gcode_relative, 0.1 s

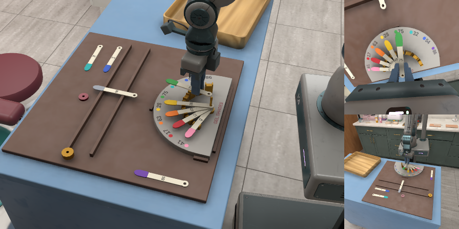R 437 3 974, -1 -1 -100, -31 -95 1, 13. Camera 401 770 1657, 9 -69 -71, -99 -14 2

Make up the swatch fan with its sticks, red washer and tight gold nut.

G91 G1 X-2.2 Y0.4 Z-0.2 A0.0 B0.0 C0.0 S0.0
